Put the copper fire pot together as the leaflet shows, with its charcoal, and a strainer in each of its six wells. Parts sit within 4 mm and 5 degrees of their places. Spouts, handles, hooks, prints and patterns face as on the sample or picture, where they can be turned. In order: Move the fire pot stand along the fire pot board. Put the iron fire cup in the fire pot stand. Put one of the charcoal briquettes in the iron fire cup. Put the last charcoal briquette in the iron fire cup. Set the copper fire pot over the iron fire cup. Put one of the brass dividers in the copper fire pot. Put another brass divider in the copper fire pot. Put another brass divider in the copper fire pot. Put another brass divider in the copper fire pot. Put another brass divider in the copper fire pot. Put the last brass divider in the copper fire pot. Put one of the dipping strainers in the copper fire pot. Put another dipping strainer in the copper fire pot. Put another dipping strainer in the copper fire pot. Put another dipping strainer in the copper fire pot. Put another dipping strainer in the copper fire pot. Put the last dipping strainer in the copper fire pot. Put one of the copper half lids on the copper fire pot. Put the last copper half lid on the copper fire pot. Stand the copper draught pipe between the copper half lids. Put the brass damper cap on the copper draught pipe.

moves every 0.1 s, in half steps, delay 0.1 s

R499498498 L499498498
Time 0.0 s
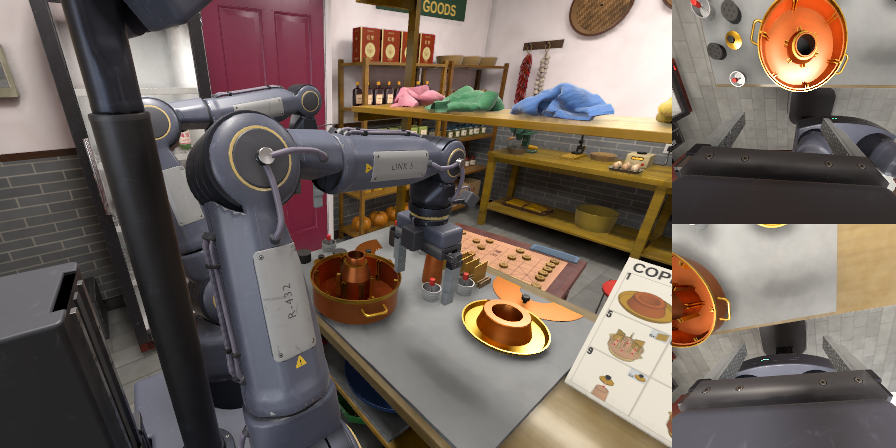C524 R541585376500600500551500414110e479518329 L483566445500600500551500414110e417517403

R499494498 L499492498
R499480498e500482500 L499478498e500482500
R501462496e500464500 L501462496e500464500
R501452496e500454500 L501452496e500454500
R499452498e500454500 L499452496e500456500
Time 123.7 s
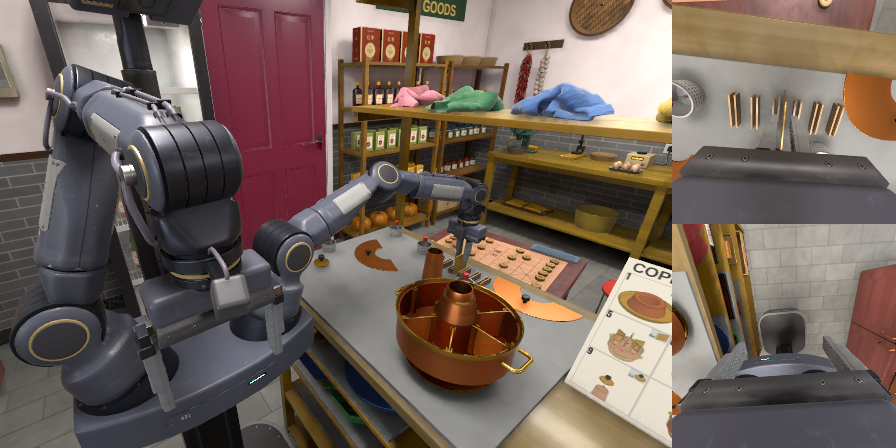C524 R471573316500600500421500439110e417506371 L607635489500600500559500420016e532562469

hold
hold
hold
L496480499
L497460497501498498500
L492430492501494498500
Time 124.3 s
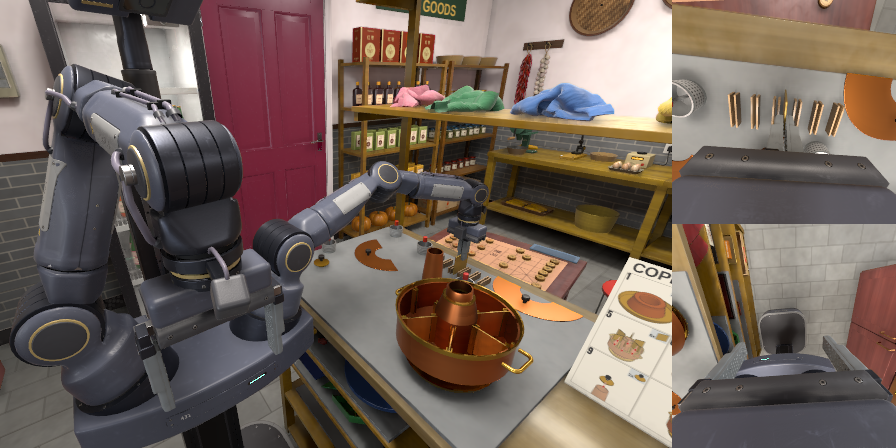C524 R471573316500600500421500439110e417506371 L606635489500600500559500420002e532562468

L482416481500488500500
L471430461500478500500
L458460439500468500500
L451486429500462500500e458434495
L449492426498462499500
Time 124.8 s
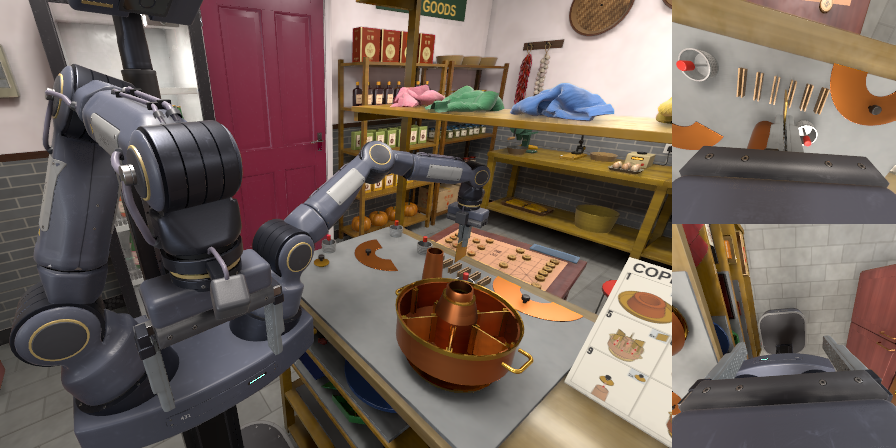C524 R471573316500600500421500439110e417506371 L601619481501600501571500430002e525546467

L449488428498462499500
L451476429500460500500
L452464431499460502500
L456456434498462501500
L455448436498460499500e463444461
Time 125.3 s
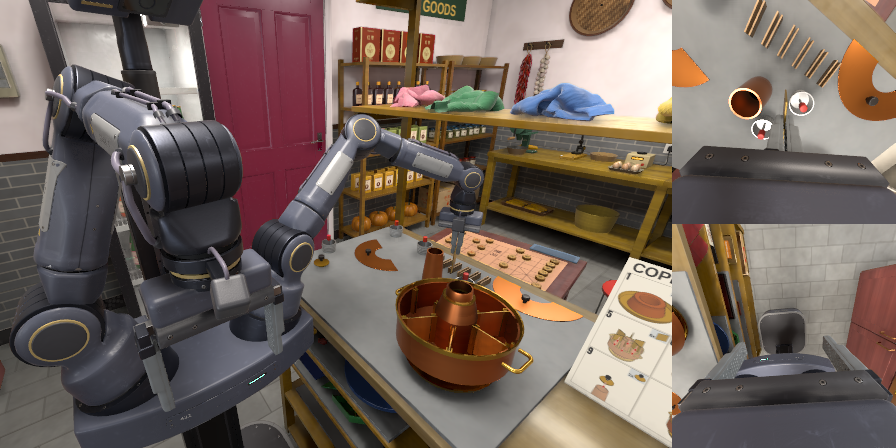C524 R471573316500600500421500439110e417506371 L589615463500600501591500458002e515529460

L456446439500460500500
L458446439500462500500
L458450439500462500500
L455452436500462500500
L453456436498462501500
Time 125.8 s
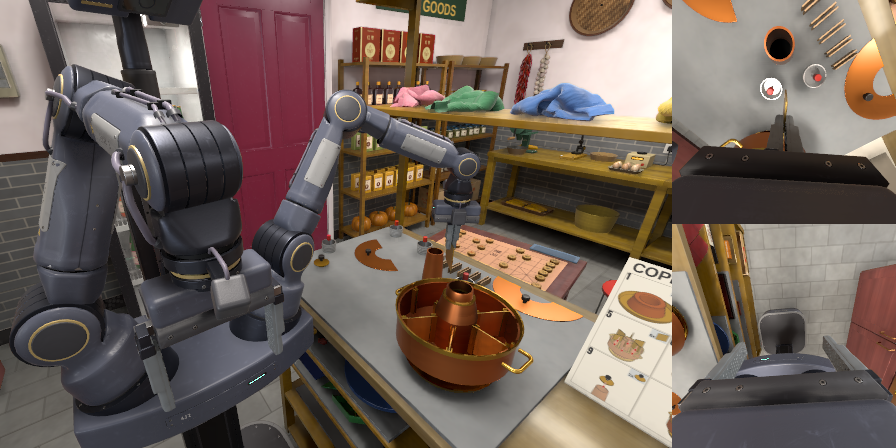C524 R471573316500600500421500439110e417506372 L579602447501600501600499492002e505515448

L452460431498462499500
L452466431500462500500
L451474429500462500500
L451482429500462500500
L449488428500462500500
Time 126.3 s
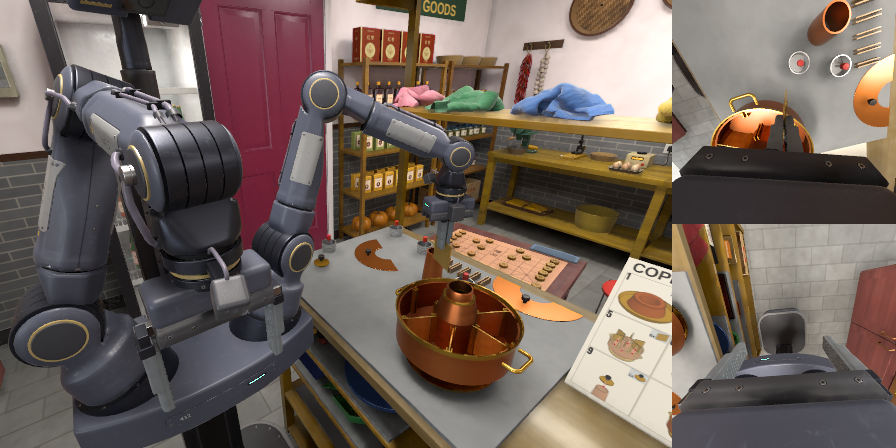C524 R471573316500600500421500439110e417506372 L567593429501600500596499526002e494505432

L449494428500462500500e464484451
L454508434498464499500e471488461
L461522446498470499500e484494475
L478530467498482499500e501500498
L489532487e513504512
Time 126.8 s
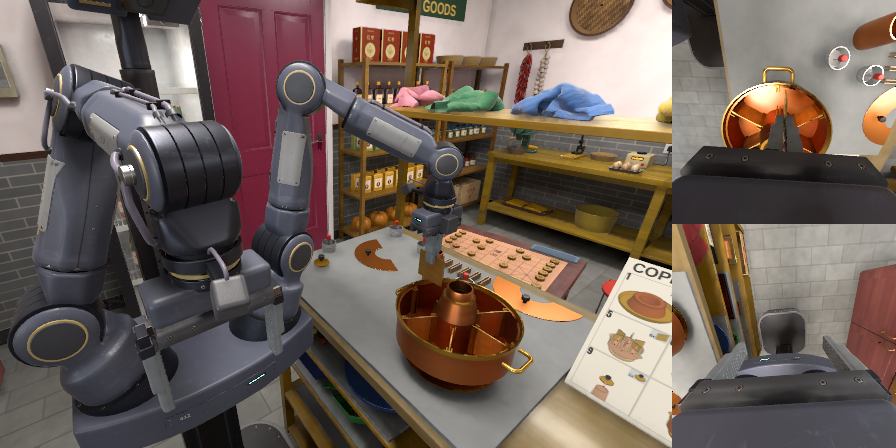C524 R471573315500600500421500439110e417506372 L556595412501600500584499555002e485502422

L497526497e516506517
L498514501
L498504501500500500500
hold
hold
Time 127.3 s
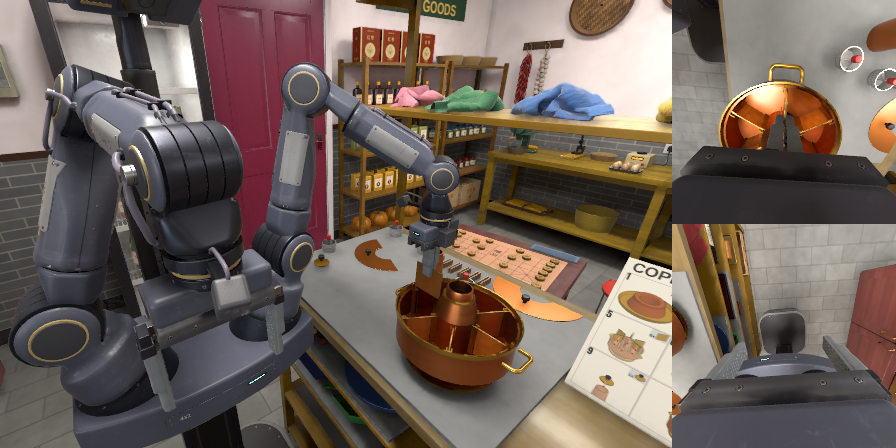C524 R471573316500600500421500439110e417506372 L555600410500600500582500558002e488502424

hold
L498506501
L498518501
L498528501
L496534501
L496538499
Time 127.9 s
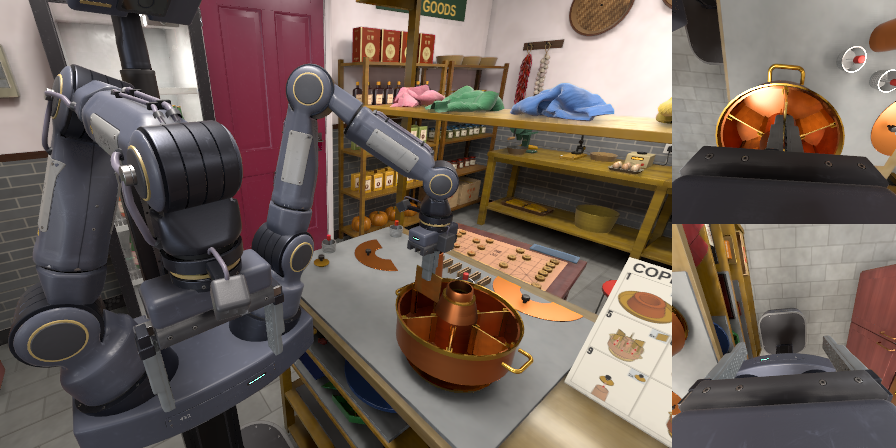C524 R471573316500600500421500439110e417506372 L555604410500600500582500558002e490503428

L498542499
L498544501
L498544501
L496538499
L496530499
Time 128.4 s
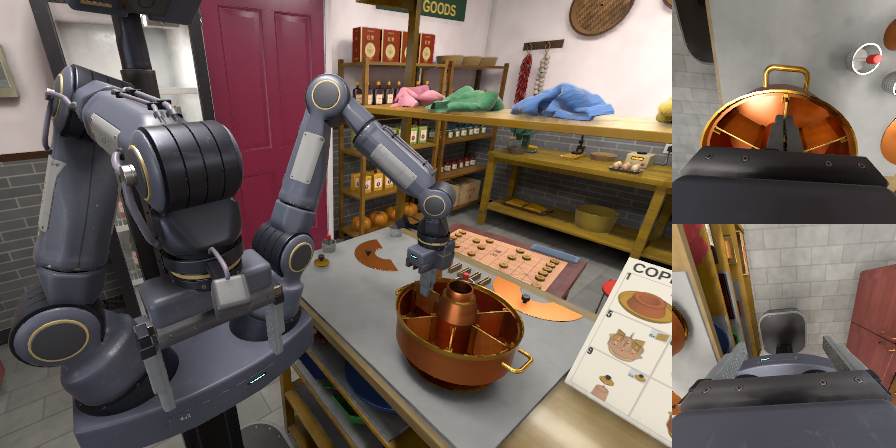C524 R471573316500600500421500439110e417506372 L555615411500600500582500558002e499509438

L498518499
L498512501e514512516
hold
hold
hold
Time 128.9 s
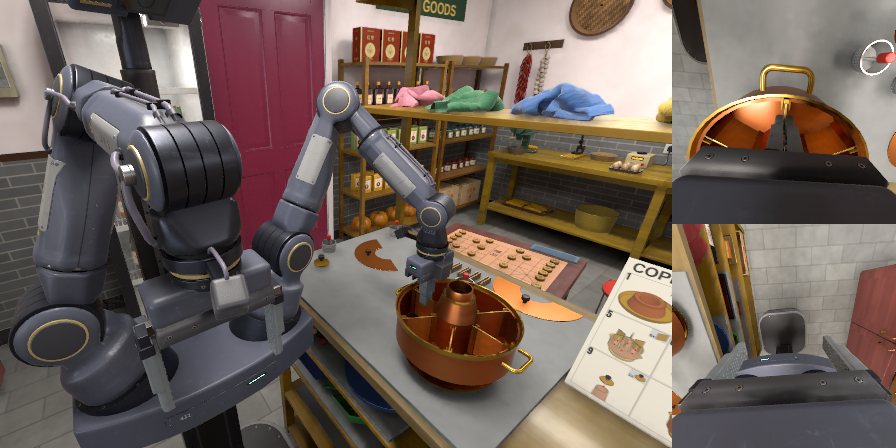C524 R471573316500600500421500439110e417506372 L555620411500600500582500558002e503512443

L498498499
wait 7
L498498499500500500514
hold
hold
hold
L496498501
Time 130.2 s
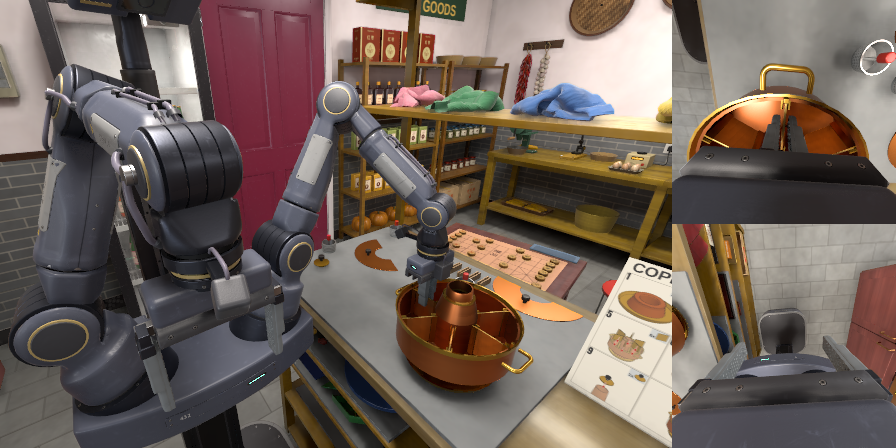C524 R471573316500600500421500439110e417506372 L555620410500600500582500558016e504512443

hold
hold
L498496499
L498484499
L498466501
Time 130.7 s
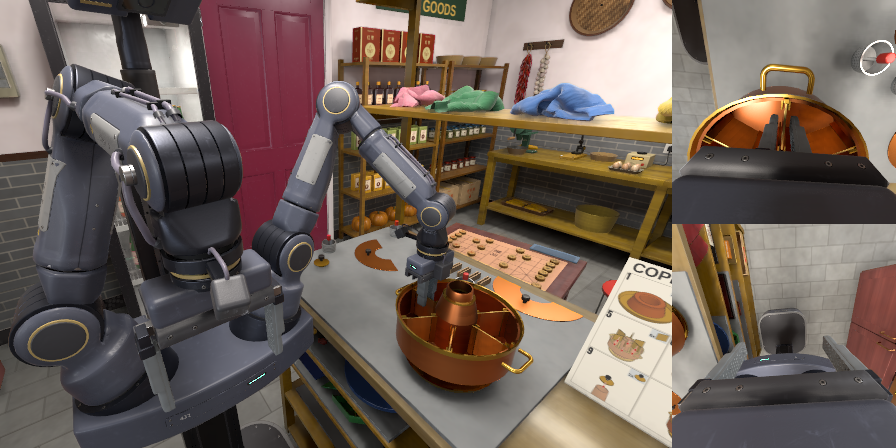C524 R471573316500600500421500439110e417506372 L555620410500600500582500558016e503512443

L498440508
L503424519500500500518
L517436546
L529466576
L535498594
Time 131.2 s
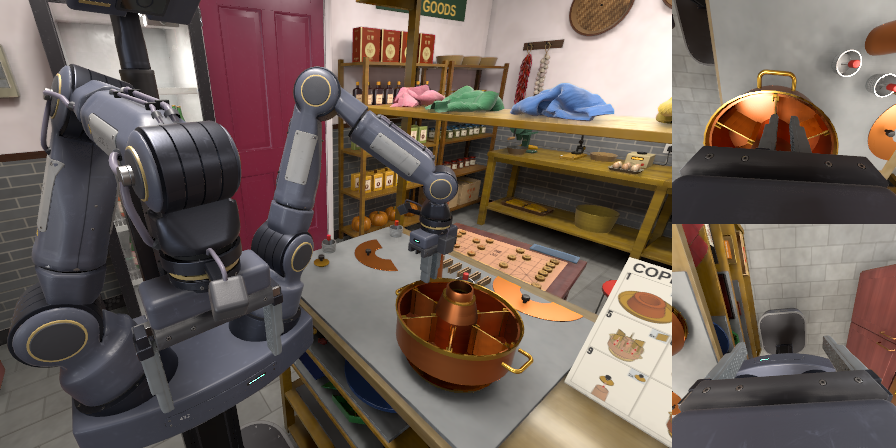C524 R471573315500600500421500439110e417506372 L557606417500600500582500558017e493505431

L538514599
L535526594
L535536592
L534544588
L531550583
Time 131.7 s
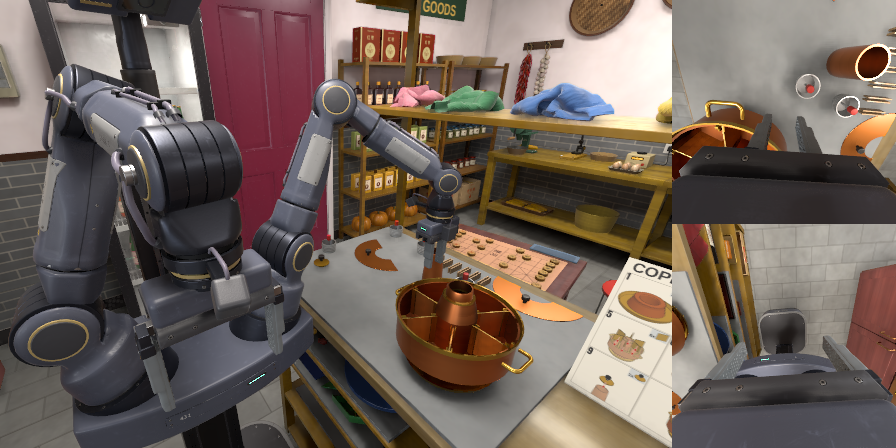C524 R471573316500600500421500439110e417506372 L567612441500600500582501558034e500510443

L523556562
L513560543
L507550521
L500536506
L498522499
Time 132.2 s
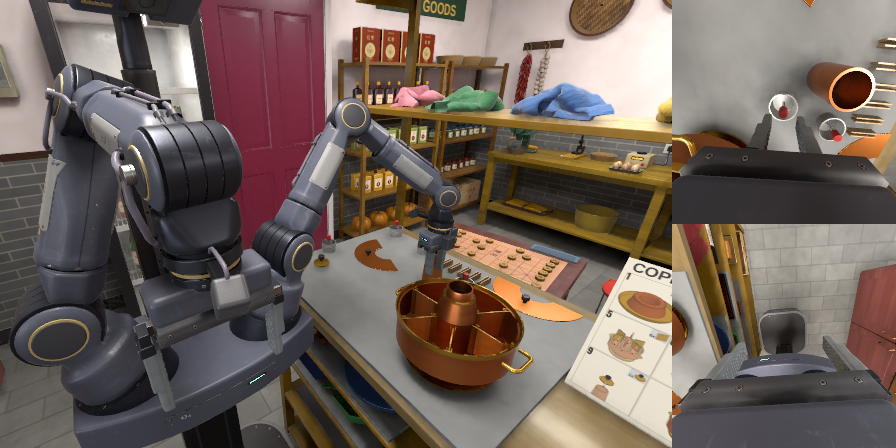C524 R471573316500600500421500439110e417506371 L572625453500600500582501558034e508520455

L496512499
L498504499
hold
hold
hold
L497512497
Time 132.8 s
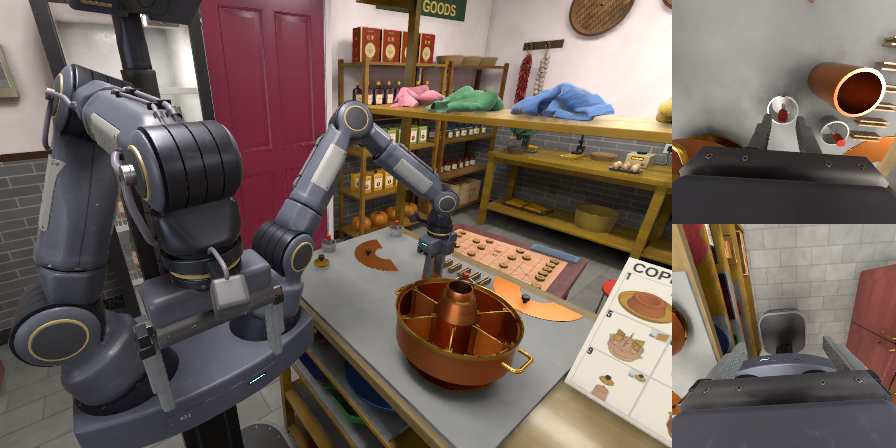C524 R471573316500600500421500439110e417506372 L572628453500600500582500558034e510522456

L497528497e510516515
L497534497e512520518
L498526499
L496514499
hold
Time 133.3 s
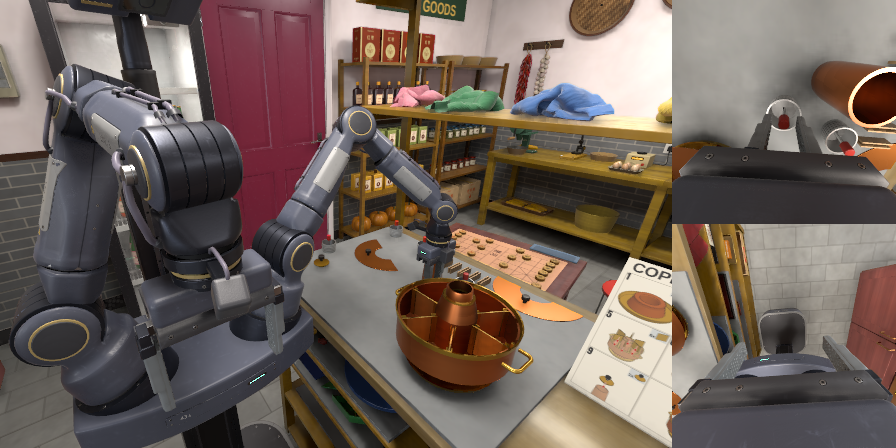C524 R471573316500600500421500439110e417506372 L572635453500600500582500558034e512525458

hold
L498498501501500498472
hold
L498498499500500500500
L498498499
hold
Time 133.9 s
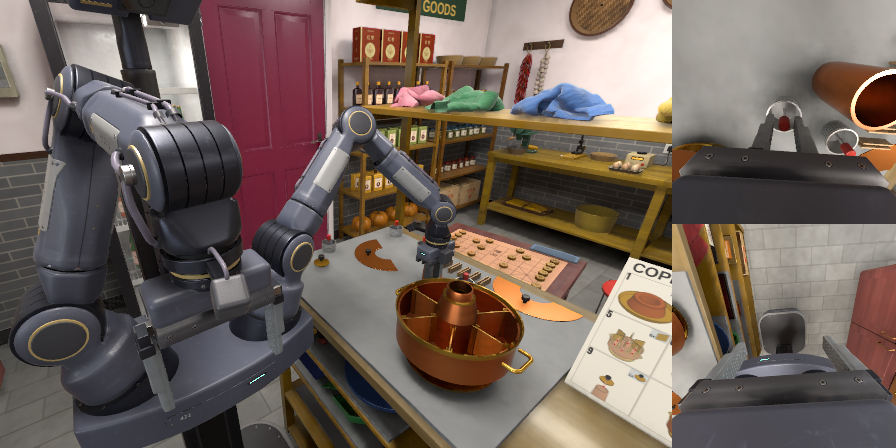C524 R471573316500600500421500439110e417506372 L572635453500600500582500558020e512525458

hold
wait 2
L498482499
L498460499
L498428499
L497406497
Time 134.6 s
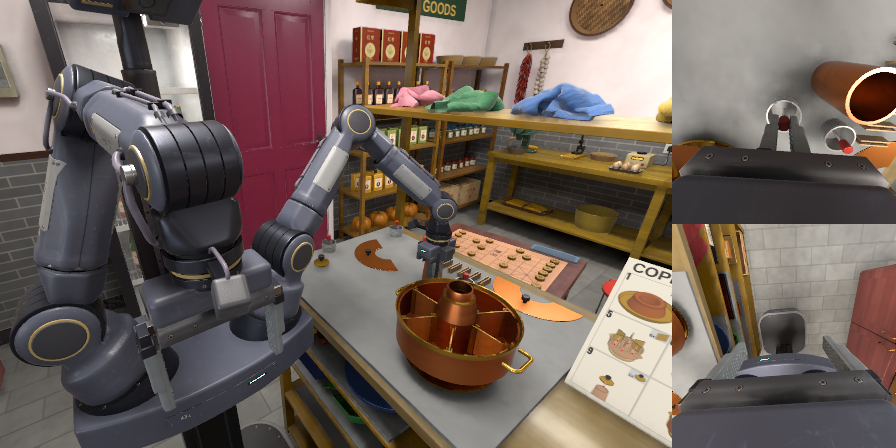C524 R471573316500600500421500439110e417506372 L572632453500600500582500558015e511523457

L495394486e459454460
L491394473e461456454
L489402456e464458441
L487410441e467460431
L483420423
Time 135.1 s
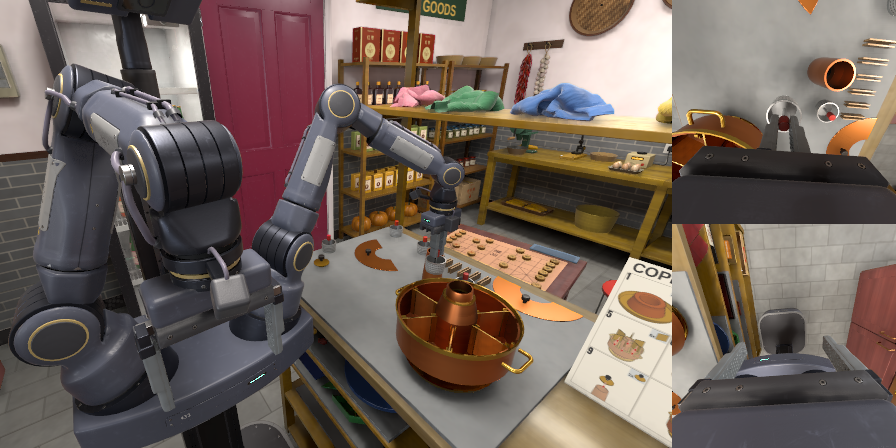C524 R471573316500600500421500439110e417506372 L571609449500600500582500558015e501512445

L480434414
L478450403
L478466399
L479492407
L482514423
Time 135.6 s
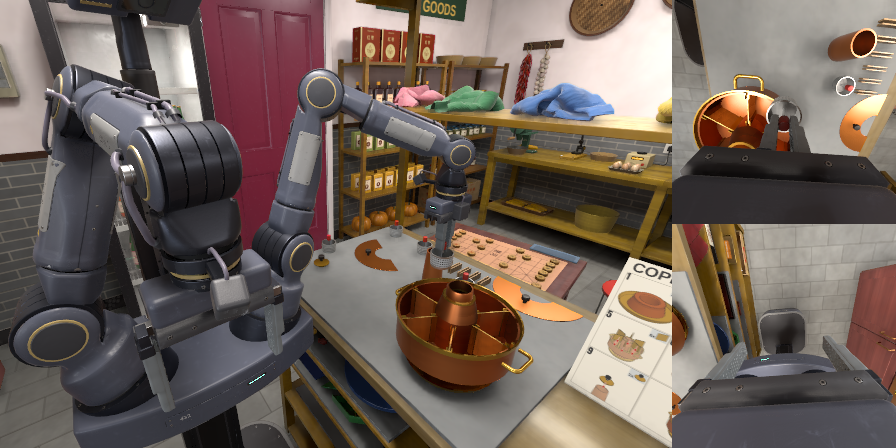C524 R471573316500600500421500439110e417506372 L567592425500600500582500558015e493505432

L490528454
L495532482
L498524499
L498514501
L498504499
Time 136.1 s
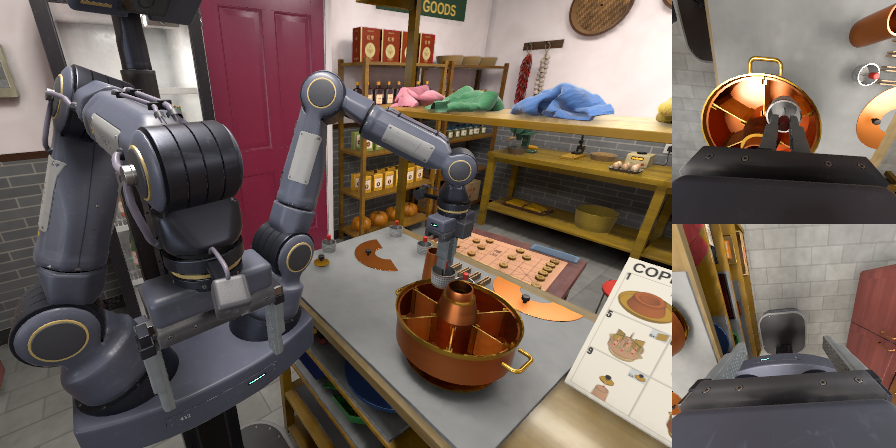C524 R471573316500600500421500439110e417506372 L565598414500600500582500558015e496506434

hold
hold
hold
L496510501
L496522501
L496536501
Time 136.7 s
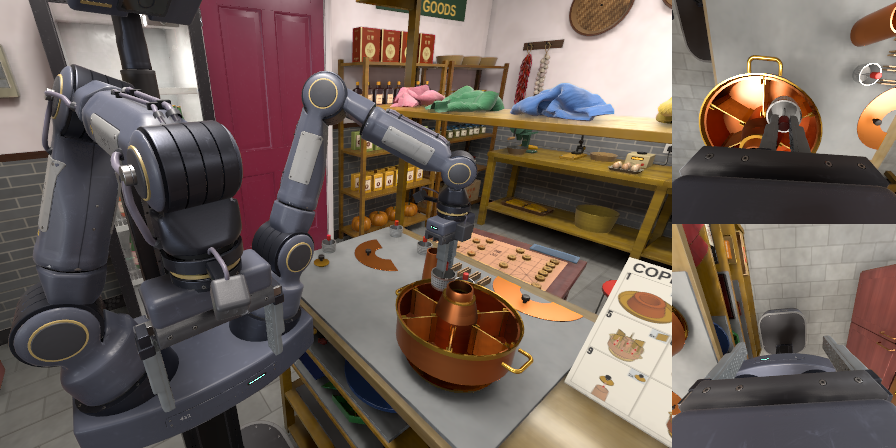C524 R471573316500600500421500439110e417506372 L565599414500600500582500558015e497507435

L498546501e527518530
L498560499
L498568499
L498560499
L496546499
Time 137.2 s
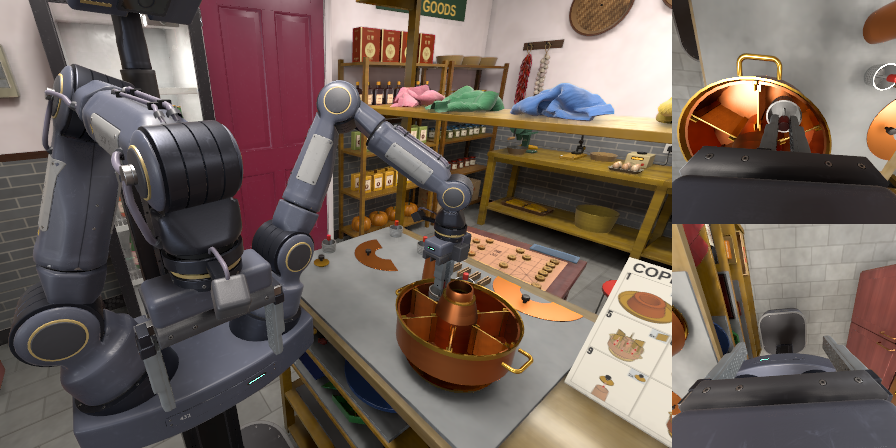C524 R471573316500600500421500439110e417506372 L565613415500600500582500558015e505512443

L496528501
L496516499
hold
hold
L498500501500500500515
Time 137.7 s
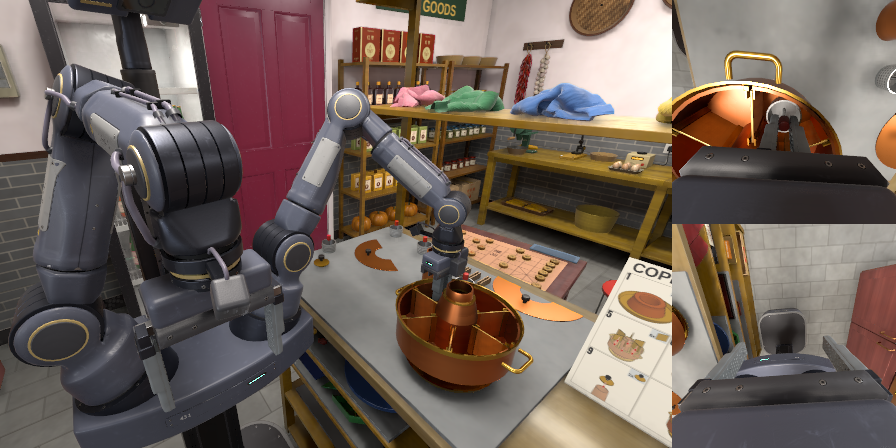C524 R471573316500600500421500439110e417506372 L565621414500600500582500558015e509516445

hold
hold
hold
hold
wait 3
L498480499
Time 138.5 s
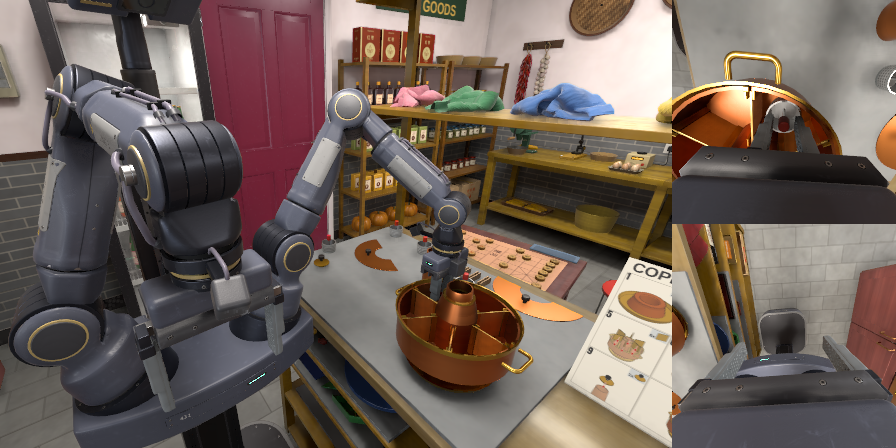C524 R471573316500600500421500439110e417506372 L565621414500600500582500558030e509516445

L499460502
L505438512500504500500
L516428527500510500500e468480487
L533446548500520500500e490498508
L548474567500530500504e513518528
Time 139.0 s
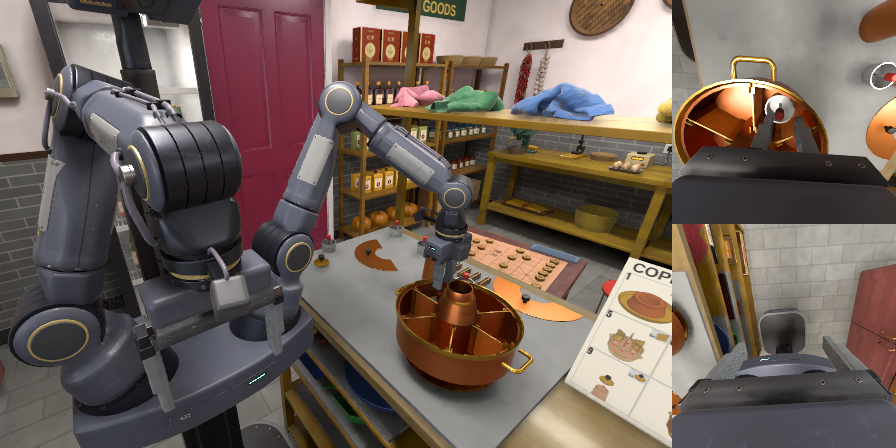C524 R471573315500600500421500439110e417506372 L566610417500600500583500555030e504511442

L556500577500536500500e530534543
L555512579500538500500e535542549
L554520577500538500500e538548552
L553526574501538498500e538552550
L551530572501538498500e538556545
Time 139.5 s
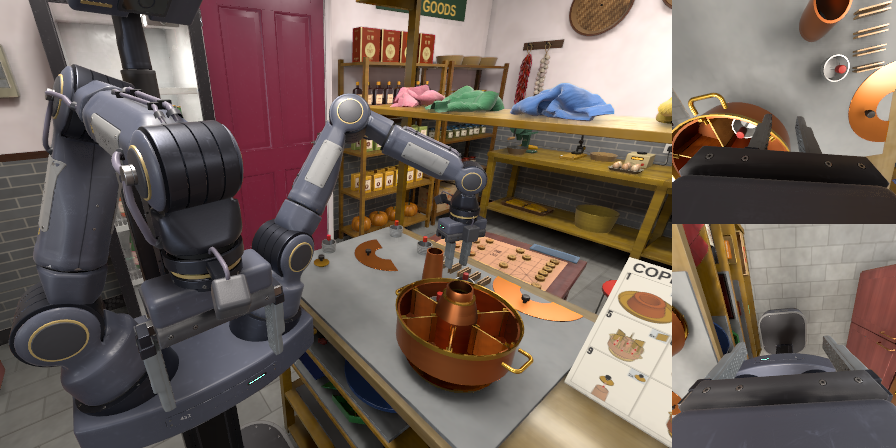C524 R471573316500600500421500439110e417506372 L580609435500600500596500527034e510520452

L551530572501538498500e539560541
L553528572500538500500e540564538
L551530572500538500500e541564534
L544538561502532499500e536562526
L531546546502526499500
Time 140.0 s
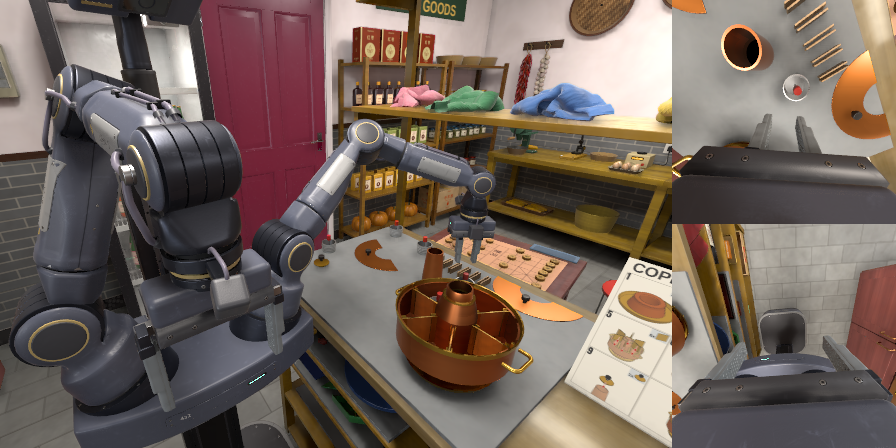C524 R471573316500600500421500439110e417506371 L595617454500600499600500494034e520535463

L515544523501516498500
L504536507
L498524499
L496514499
hold
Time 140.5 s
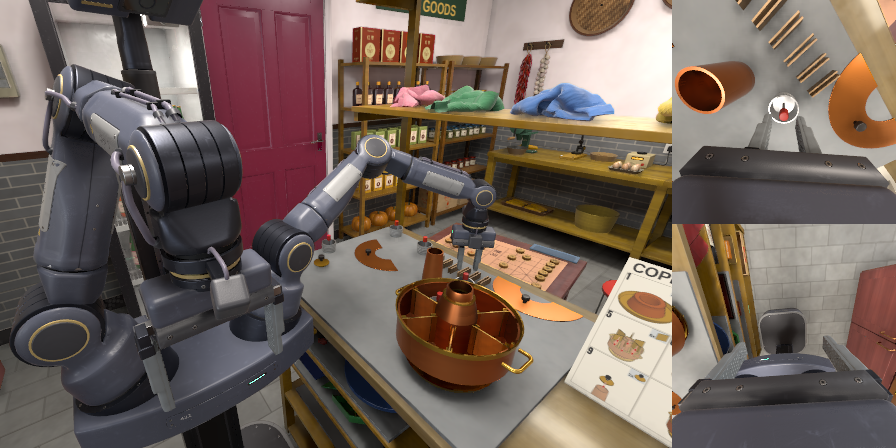C524 R471573316500600500421500439110e417506371 L599628460500600500598500481034e524544466

L498500501
hold
hold
L498512499
L498526499
L498532499
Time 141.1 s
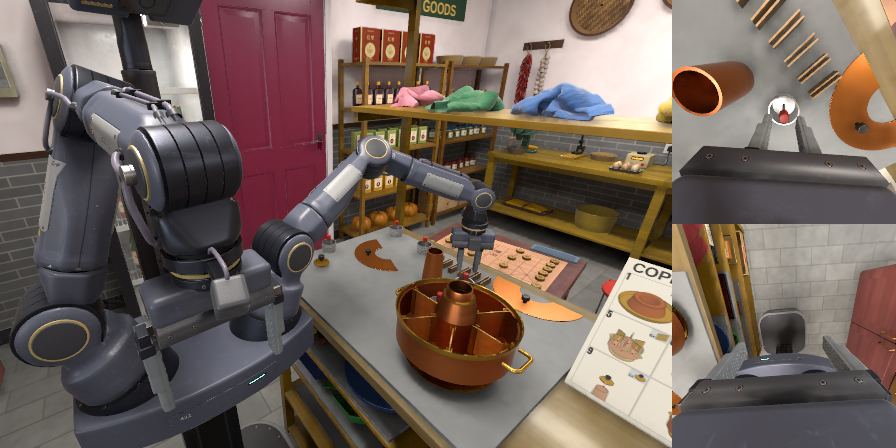C524 R471573316500600500421500439110e417506371 L599629460501600500598499482034e525545466

L499528498
L497516497
hold
hold
L498496501500500500473
